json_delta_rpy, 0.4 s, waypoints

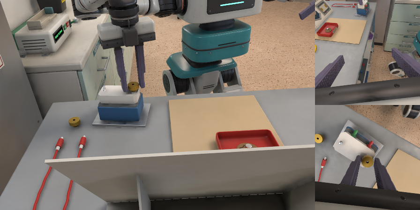R 434 -466 103, 0 0 -100, -2 100 0, 36. L 451 110 188, -9 -82 -56, -100 4 9, 128. Camera 1065 -589 449, -80 24 -55, 32 95 -6

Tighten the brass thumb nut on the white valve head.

{"right": {"position": {"x": -0.1, "y": -0.1, "z": 0.0}, "rotation": {"roll": 0.0, "pitch": 0.0, "yaw": 0.1}, "grip": 0.16}}
